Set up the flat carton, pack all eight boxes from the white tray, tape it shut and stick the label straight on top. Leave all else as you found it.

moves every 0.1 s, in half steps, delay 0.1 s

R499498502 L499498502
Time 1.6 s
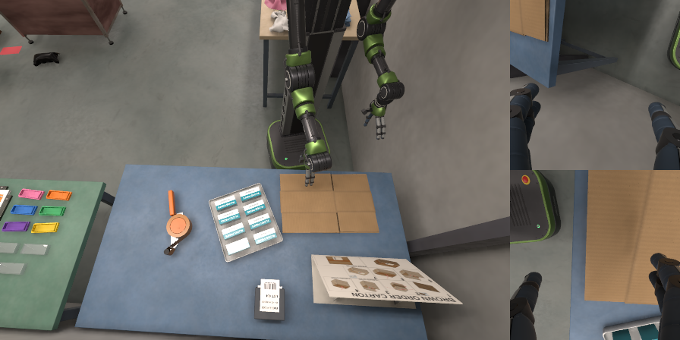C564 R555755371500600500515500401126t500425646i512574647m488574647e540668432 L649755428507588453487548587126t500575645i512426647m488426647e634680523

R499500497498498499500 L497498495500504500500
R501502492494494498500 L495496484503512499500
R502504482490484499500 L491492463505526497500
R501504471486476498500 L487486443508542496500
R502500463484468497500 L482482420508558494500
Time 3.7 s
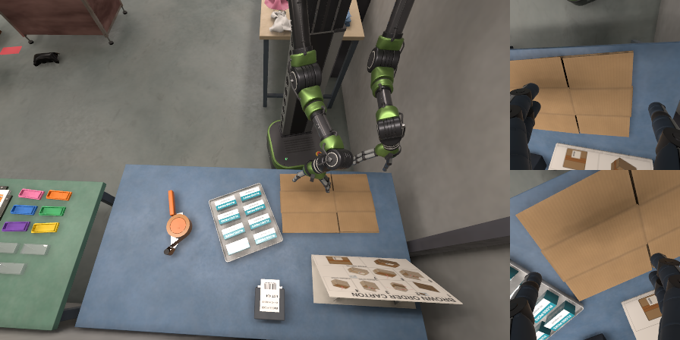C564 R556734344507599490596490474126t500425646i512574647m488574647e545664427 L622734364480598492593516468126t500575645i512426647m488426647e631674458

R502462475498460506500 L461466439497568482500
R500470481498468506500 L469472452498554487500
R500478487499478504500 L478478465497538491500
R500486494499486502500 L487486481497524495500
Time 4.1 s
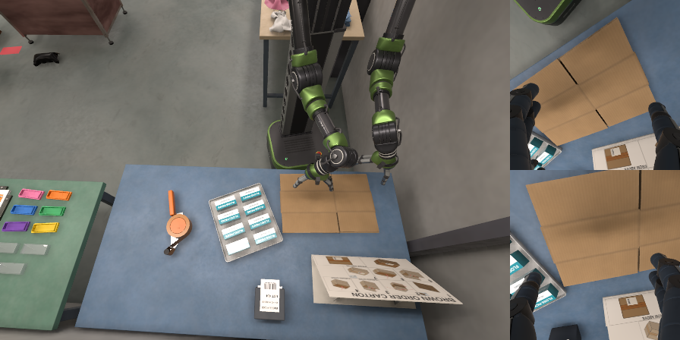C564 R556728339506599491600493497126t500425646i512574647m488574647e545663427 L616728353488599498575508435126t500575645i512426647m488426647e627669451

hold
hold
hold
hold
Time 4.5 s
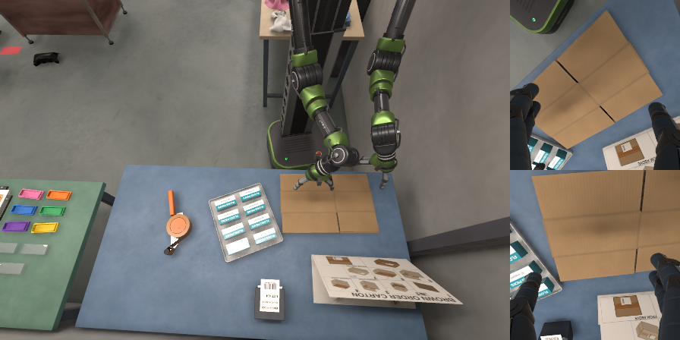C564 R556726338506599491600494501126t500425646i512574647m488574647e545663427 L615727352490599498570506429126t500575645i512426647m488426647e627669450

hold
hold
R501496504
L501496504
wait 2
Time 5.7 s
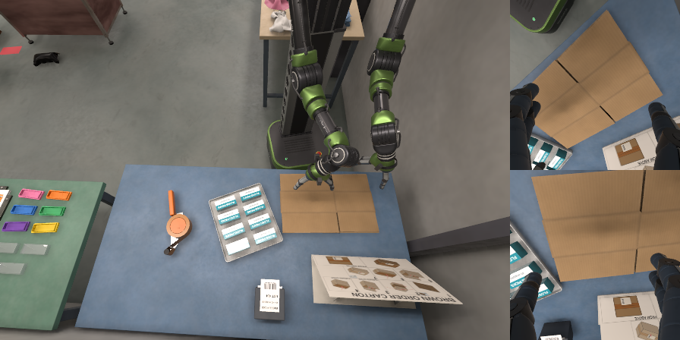C564 R556727339506599491600494501126t500425646i512574647m488574647e545665427 L615728352490599498570506429126t500575645i512426647m488426647e627671450

R499554502e502544494 L501552503e499546496
R499560502e503544492 L501558503e499548496
R500556500e503544492 L499556502e499546496
R501550503e502546494 L499552502e500546494
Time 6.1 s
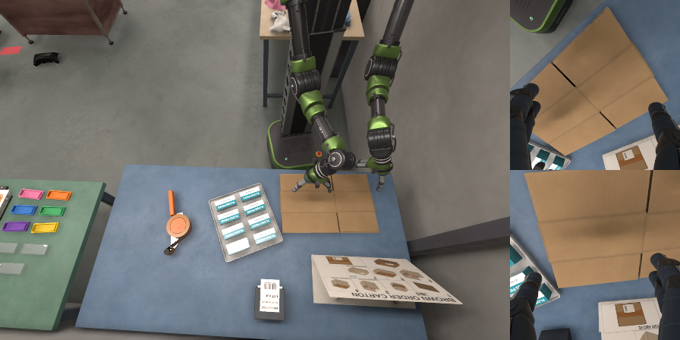C564 R556737339506599491600494501126t500425646i512574647m488574647e545673427 L615738352490599498570506429126t500575645i512426647m488426647e627679450

R501548503e502546494 L499550502e500548494
R501548504e501548496 L501550503e499548496
R499546504e502548494 L501546503e499548496
R499546502e501546496 L501546503e499548496
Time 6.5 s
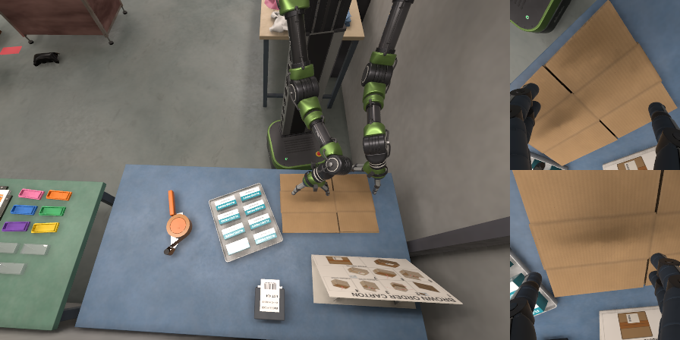C564 R556746339506599491600494501126t500425646i512574647m488574647e545682427 L615747352490599498570506429126t500575645i512426647m488426647e627688450

R499548502e502546494 L501548503e499548496
R499548502e502546494 L501548503e499548496
R501548503e502546494 L499548502e499548496
R501548503e501546496 L499548502e499548496
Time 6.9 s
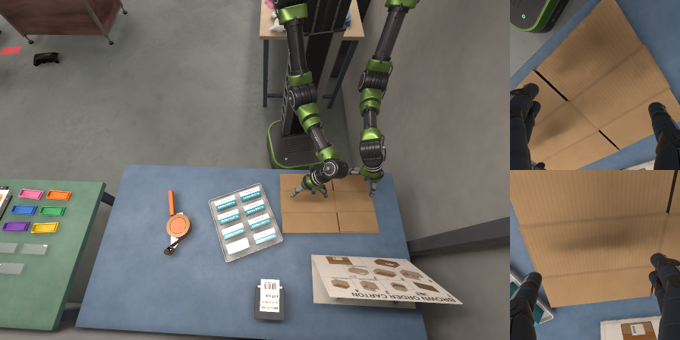C564 R556755339506599491600494501126t500425646i512574647m488574647e545691427 L615756352490599498570506429126t500575645i512426647m488426647e627697450

R501548503e502546494 L499550502e499548496
R499548502e501548496 L501548503e499548496
R499540502e501548496 L501540503e499548496
R499528502e501542496 L501528503e499542496
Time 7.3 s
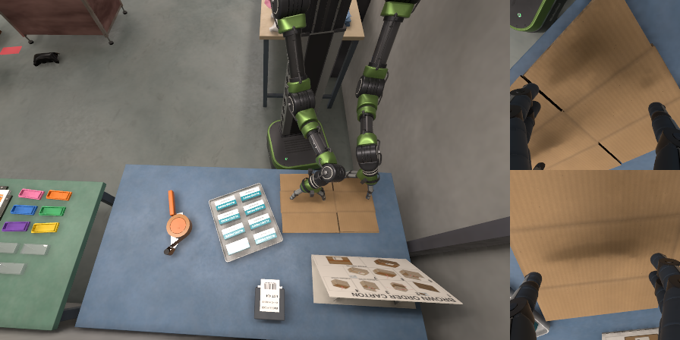C564 R556763339506599491600494501126t500425646i512574647m488574647e545700427 L615764352490599498570506429126t500575645i512426647m488426647e627706450

hold
hold
hold
hold
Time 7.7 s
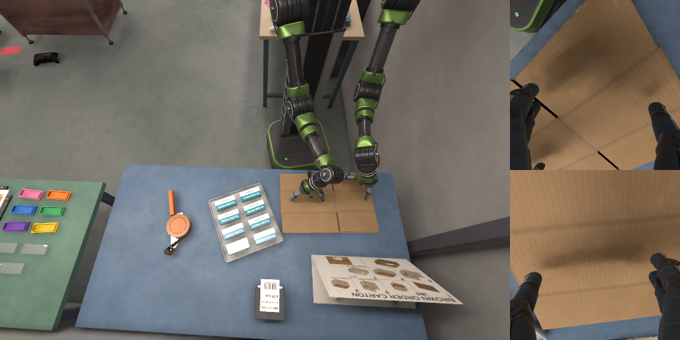C564 R556766339506599491600494501126t500425646i512574647m488574647e545703427 L615767352490599498570506429126t500575645i512426647m488426647e627709450

hold
R499500502 L499500502
R501504503 L499504502
R501510504 L501510503
R501518504 L501518504
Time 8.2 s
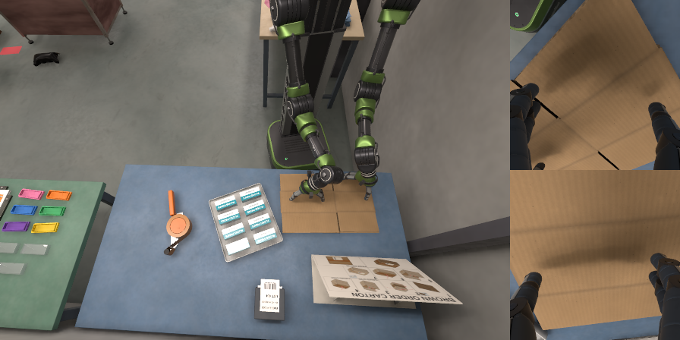C564 R556766339506599491600494501126t500425646i512574647m488574647e545703427 L615768352490599498570506429126t500575645i512426647m488426647e627709450

R501526504 L501526504
R503530505 L501530504
R503532505 L503532505
R503526505 L501526504
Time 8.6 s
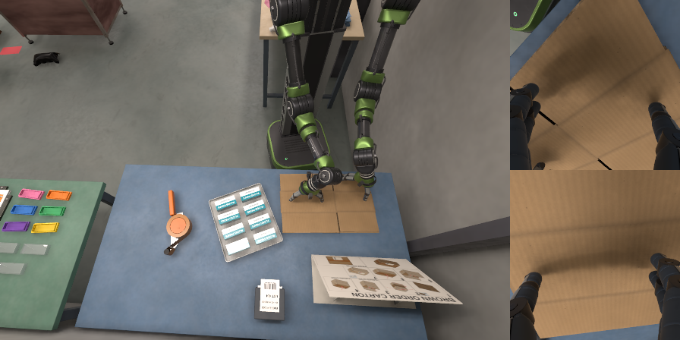C564 R557771339506599491600494501126t500425646i512574647m488574647e546703427 L615772352490599498570506429126t500575645i512426647m488426647e627709450

R501520504 L501520504
R501516504 L501516504
R499516504 L501514503
R497516501
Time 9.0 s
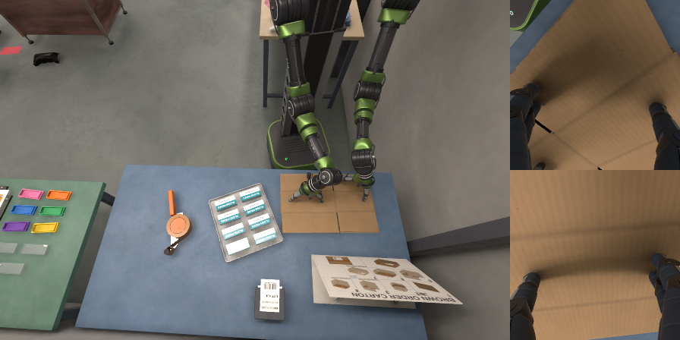C564 R557773339505599490600495501126t500423645i512574647m488574647e546702426 L615775353490599497570505429126t500576645i512426647m488426647e627709451

Rt500502501
L501512503t500499501
Rt500503501
R497514503502500494500
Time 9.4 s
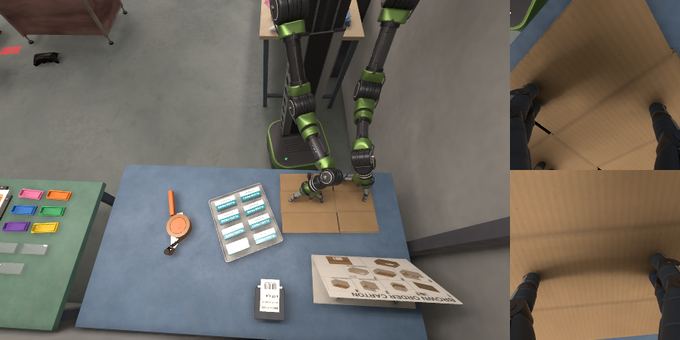C564 R557773339503599490600497501126t500424645i512574647m488574647e547702425 L615775352491599496570504429126t500576646i512425646m488426647e627709451

Rt500503502 Lt500498500
Rt500503502
hold
Rt500504502 Li500502501
R496512505 L499510504
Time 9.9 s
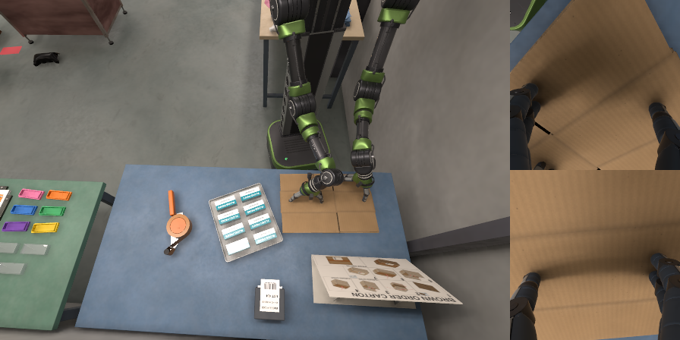C564 R557773339503600491600497501126t500424645i512574647m488574647e547702425 L615775352491599496570504429126t500575645i512425646m488426647e627709450

R495512509 L497510509t500498501
R492512516 L495510515
R487512525t500504501 L490510524t500498502i500502501
R482512536 L486510535t500497502
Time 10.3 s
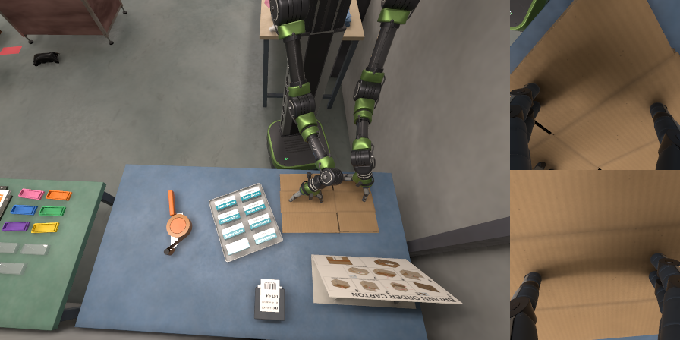C564 R556773340503599490600497502126t500425646i512574647m488574647e546703427 L615775353490599496570504429126t500578644i512427647m488426647e627710452

R479514546 L481510544
R477512551 L479510550t500494503
R477512551 L479510552504498501500t500493503
R477512551 L479510550t500493503
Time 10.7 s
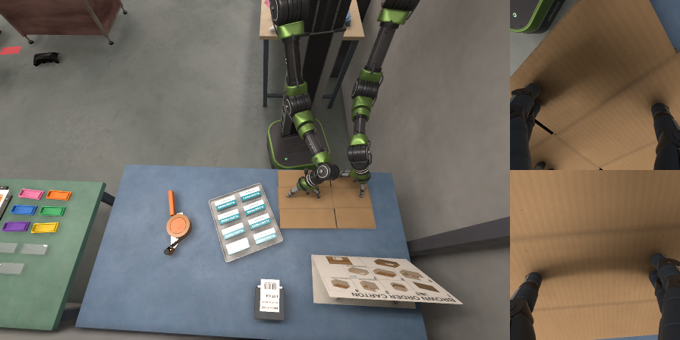C564 R553773347503599490600497502126t500425645i512574647m488574647e543709435 L611775360490599496570504429126t500578645i512427647m488426647e627713458

R477512549 L479510550t500492503i500500499
R477512549 L479512550
R478512548 L481510546
R480512542 L482510541t500492503
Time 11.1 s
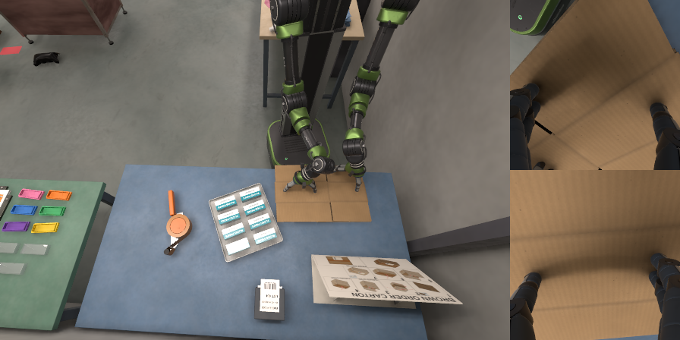C564 R550773354503599490600497502126t500425645i512574647m488574647e540714443 L608775368491599496570504429126t500577645i512426646m488426647e627716464

R484512535 L487510534
R488512523 L490510524t500492503i500501501
R492512516 L494510517
Rt500503502
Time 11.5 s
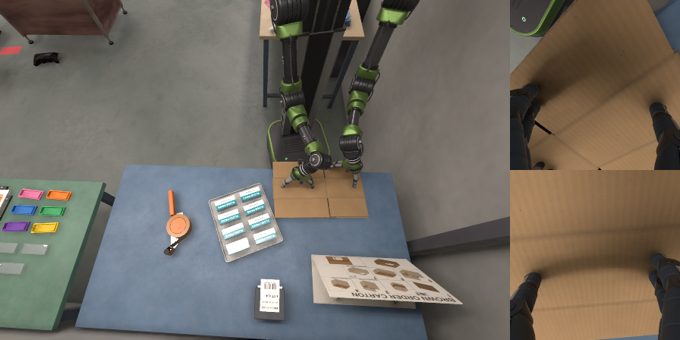C564 R548773358503599490600497502126t500425645i512574647m488574647e539716447 L606775371491599496571504429126t500576645i512425646m488426647e627717467

Li500501501
hold
Lt500491504
Rt500506501i500496500m500496500 Lt500490502i500505501m500504500
R497506508t500506500i500495500m500495500 L498504506t500493501i500506500m500505500
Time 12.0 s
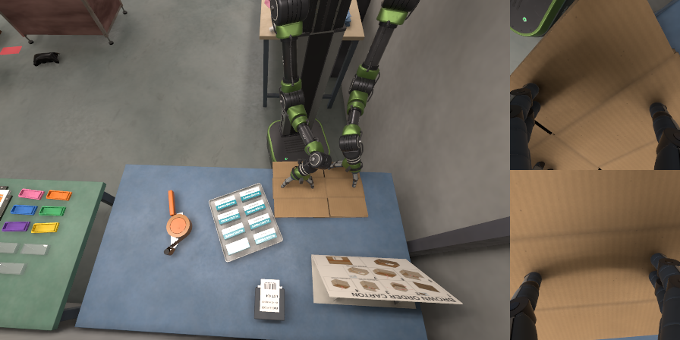C564 R548773358503599490600497502126t500425646i512573647m488573647e539716447 L606775371491599496571504429126t500576645i512426647m488427647e627717468

R497498508t500505500 L500496506i500505500m500505500
R497486508t500503501i500499500m500501500 L501484504504496506500t500496501i500501500m500501500
R496474505501502492500t500511504i500493502m500493502 L505470504503492509500t500487504i500507502m500507502
R494466506501498492500t500519505i500487503m500487503 L513460500500482519500t500480505i500514504m500514503
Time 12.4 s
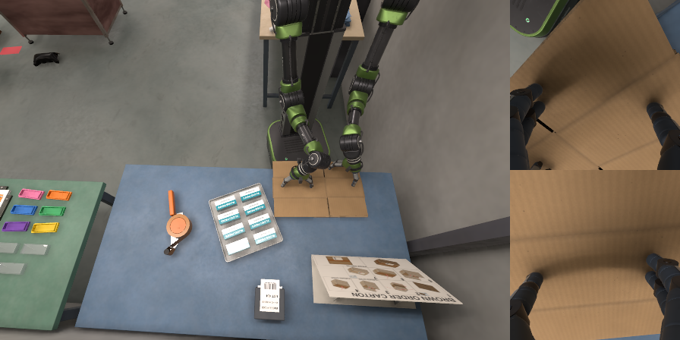C564 R547772359505599491600495501121t500430646i512568647m488569647e538716448 L606773372488599498572507431121t500570646i512430647m488432647e627717467

R489464507498496493500t500518504i500487503m500486503 L520456496499470527500t500482504
R487472508498492493500t500510501i500492501m500492501 L528462492500458538500t500506497i500497498m500495498
R482480509499490491500t500488496i500509497m500509497 L535468488502448545500t500513496
R480488510499488491500 L540474486502442551500
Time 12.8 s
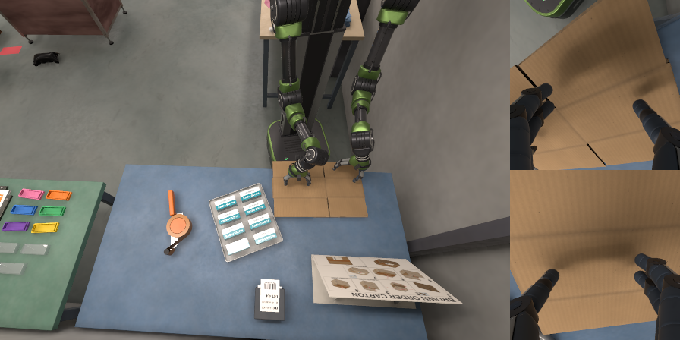C564 R545767360510599491599490505097t500443649i512558649m488558649e537717450 L610766370470595493583522448111t500564647i512436648m488436648e631718468

R480492510497488491500 L540476486504438552500i500496499
R479494514497488491500 L540476486505438554500
R479494514497488489500 L542476488508438553500
R477492513497488489500i500501500 L542478487508438553500
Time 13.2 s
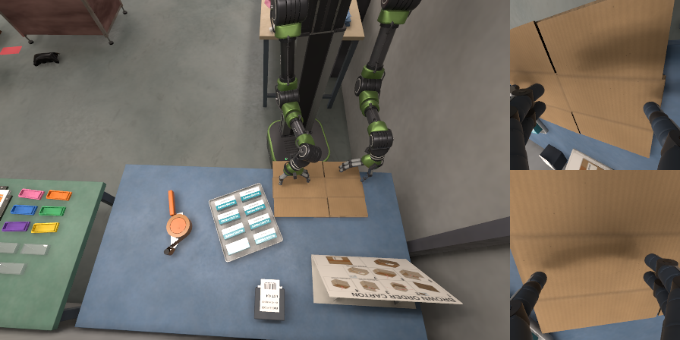C564 R542765362517598491598484513119t500431646i512567647m488567647e534719454 L616761367446582479584551481119t500569645i512432647m488432646e636718468

R477494513497488489500 L544480487510438552500
R479494512495488490500 L544482487512438552500
R479494514495488490500 L544484487514440553500
R478494516495488490500 L545488485516440554500
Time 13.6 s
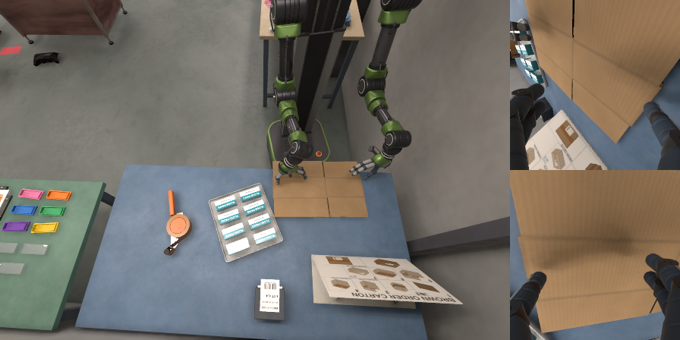C564 R538765364524597490595478520119t500431646i512568647m488567647e531720458 L623758364434564461565575514120t500569645i512432647m488432646e641719469

R478492516497488491500 L545490485519440552500
R478496516497488491500 L547494486521440551500
R478496516495488490500 L547498486521440551500
R475496517496488488500 L547504484523440552500
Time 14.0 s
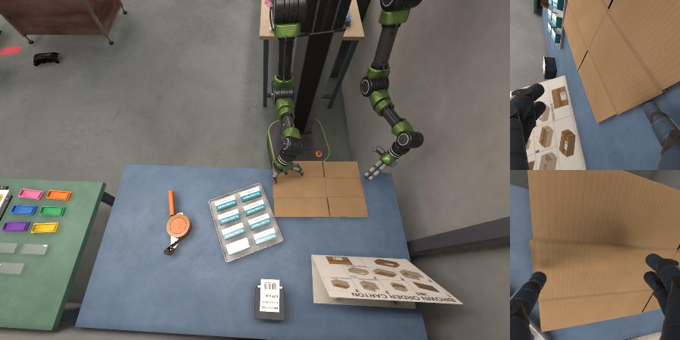C564 R534764366531595490592473528119t500431646i512568647m488567647e529721462 L631756361434549443528587541120t500569645i512432647m488432646e644719470

R477498518496488488500 L549508485523442552500
R477500518496488488500 L549510485525442552500
R477502518495488490500 L549512485527444551500
R479504518495488490500 L544514487527448547500
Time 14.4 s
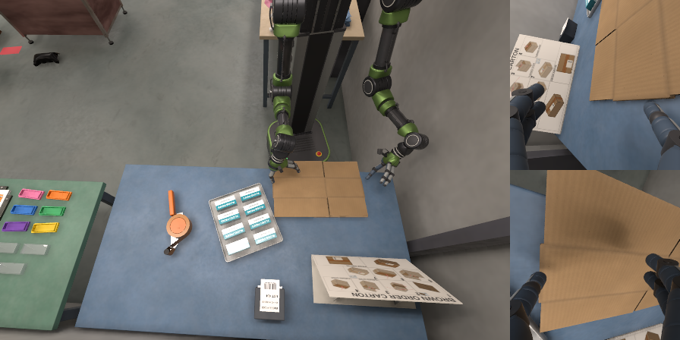C564 R530764369538592490588467535119t500431646i512568647m488567647e528722466 L640758358444539427483581556120t500569645i512432647m488432646e647718470

R480504515496490492500 L539512490524456542500
R485504512496494492500 L532510494517466531500
R491502510497496495500 L523506495512478521500
L511502497507488511500
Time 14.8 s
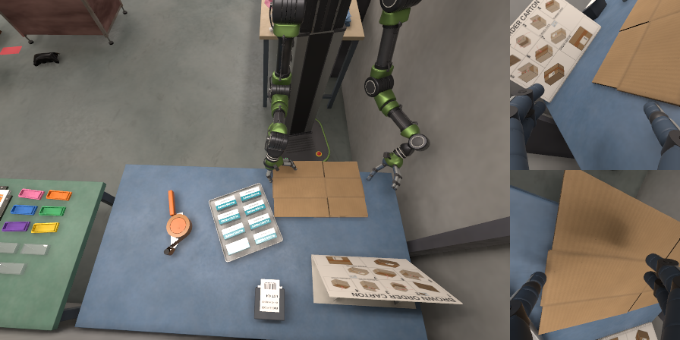C564 R528764371543590490584464540119t500431646i512568647m488567647e527722468 L646760356453537420454567558120t500569645i512432647m488432646e649718470

R497500503 L504500499
hold
R499500502
hold
hold
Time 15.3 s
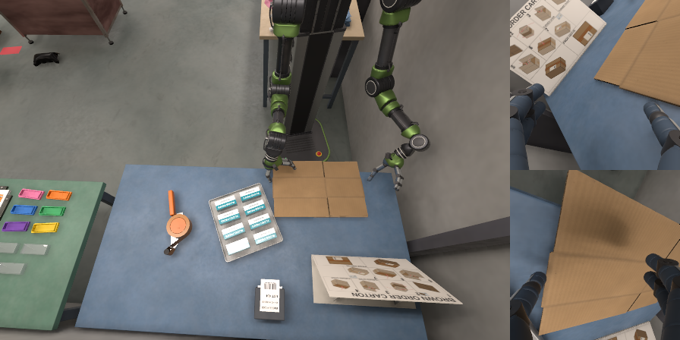C564 R527764371543590490584464541119t500431646i512568647m488567647e527722469 L647760355454538420452565558120t500569645i512432647m488432646e649718470

R499504502 L497502501
R498512499 L494508498
R498520499 L491518497
R499526497 L487524494500502500500
R501528498 L487526496
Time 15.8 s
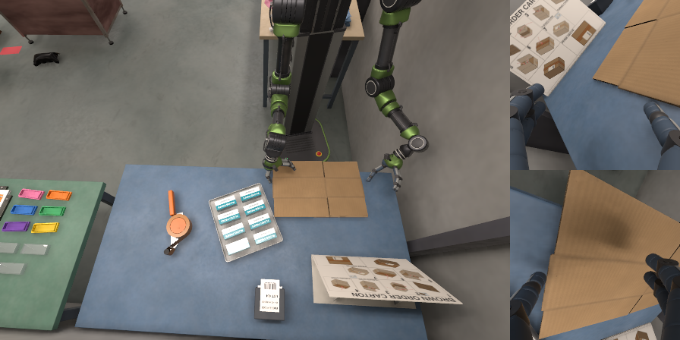C564 R527767371543590490584464541119t500431646i512568647m488567647e527722469 L646763355454538420452566558120t500569645i512432647m488432646e649718469

R505528497 L487526496
R511520499 L487520500
R515512501 L489514501
R518508502 L491508501
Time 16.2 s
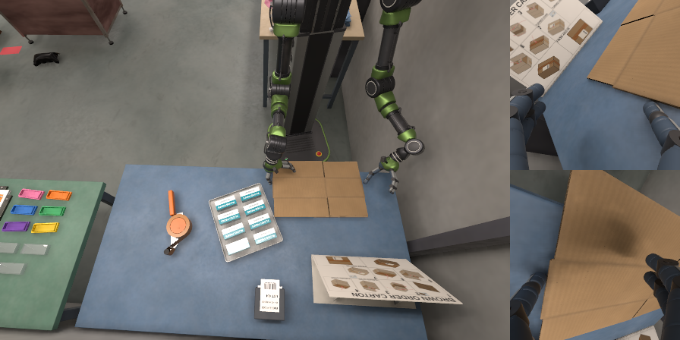C564 R528771370542590489585465541121t500429645i512568647m488567647e527722469 L644766354453537420452565559118t500567646i512432647m488432646e649717468

R521506501 L492506499500500500500
R521500501t500503501 L494506500t500504499
R518496502t500504502
R516490501t500506502 Lt500506499
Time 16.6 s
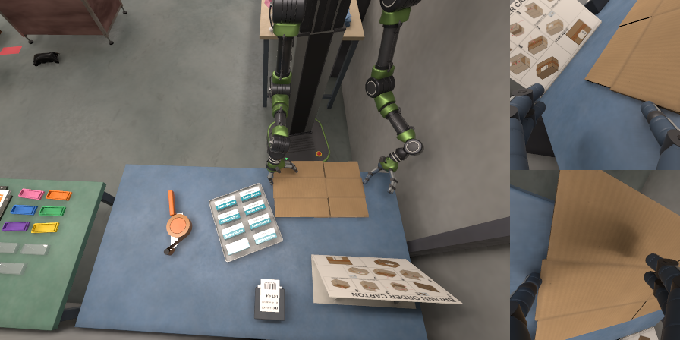C564 R531771370542590489585466540125t500425643i512568647m488567647e528722469 L643767354453538420452565559116t500565646i512432647m488432646e649717467

R515484501t500509503
R515478501t500511504 Lt500508498
R515478501t500513505
R515476501t500515505 Lt500509497
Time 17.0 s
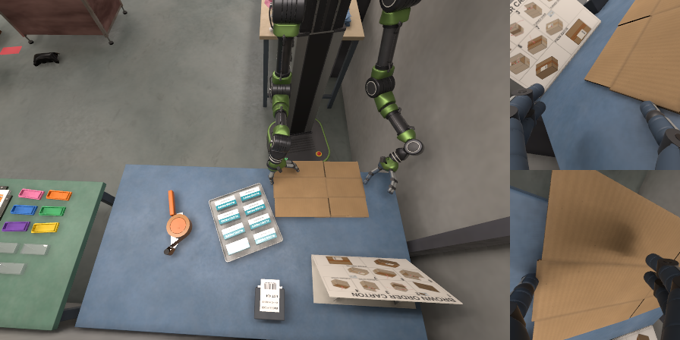C564 R532768370542590490585465540126t500422642i512568647m488567647e528722469 L643767354453538421453565559116t500565647i512432647m488432646e649717467

R515474501t500518506 Lt500510497
R516470501t500520506 Lt500511496
R518468502t500521506
R521466501t500523506 Lt500512496
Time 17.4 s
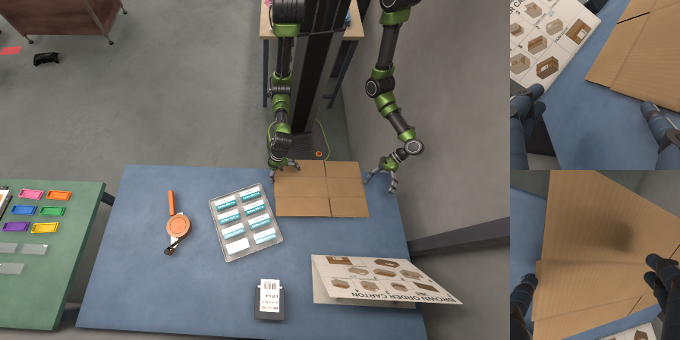C564 R533763370541590489585466539126t500423643i512568647m488567647e528722468 L644766354453538420453566559116t500565647i512432647m488432646e649717467

R523466501t500524506 Lt500513495
R523468501t500525506
R522472503t500525506 Lt500514495
R520480502t500525506 Lt500515495
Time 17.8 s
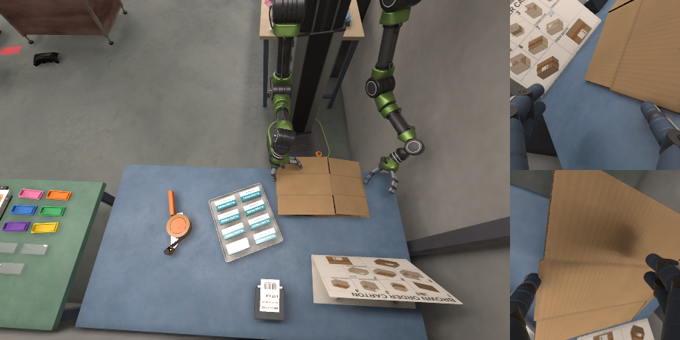C564 R534757370541591489586466539124t500426643i512568647m488567647e528722467 L644766354453538420453566559116t500566646i512432647m488432646e649717467

R518488502t500526506
Rt500526506 Lt500515494
R516500503t500527506 Lt500516494
Rt500527506
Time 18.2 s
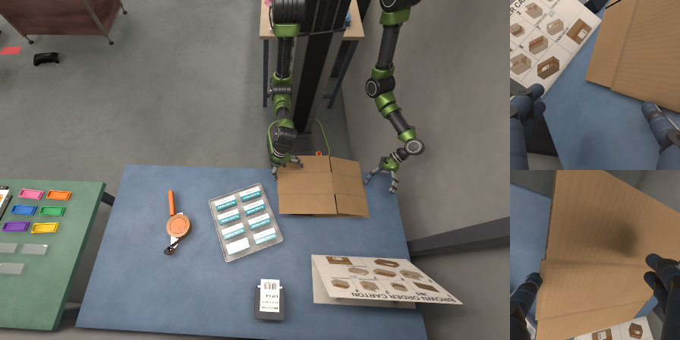C564 R535755370540591489586467539123t500428644i512568647m488567647e528722466 L644766353453538420453566559117t500566646i512432647m488432646e649717467

Rt500527506 Lt500517494
Rt500528506
R516504503t500528506 Lt500517493
R518498502t500528506 Lt500517493
R522488503t500528506 L488510504
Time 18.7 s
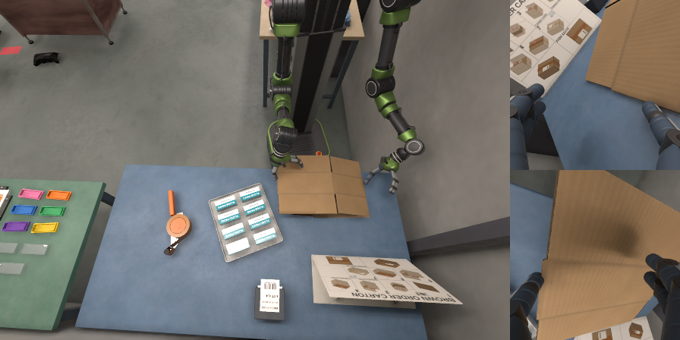C564 R535755370540591488586467539121t500429645i512568647m488567647e528722466 L644766353453538420454566559118t500567646i512432647m488432646e650717467

R530472504t500528506 Lt500518492
R537458504 L484510505
R544446502t500528505 L475510506t500518492
R547438503 L464510507
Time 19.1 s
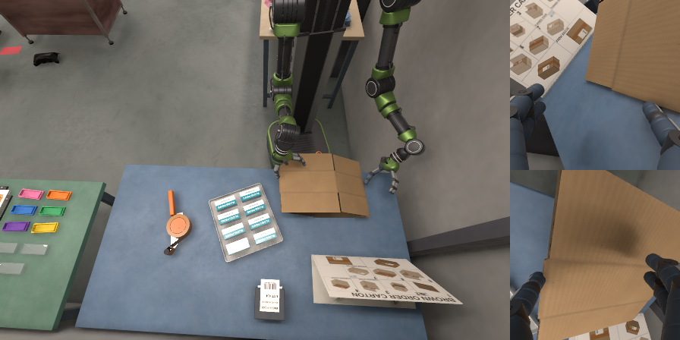C564 R538747370540591488586468539119t500431646i512568647m488567647e529722464 L644766353453538420454566559118t500567646i512432647m488432646e649717467

R551436504501496498500 L439510507t500519492
R552442502499498502500 L414508505t500520492
R558456502497500509500 L395508505t500520492
R565472502498500512500t500525504 L392504507t500521492
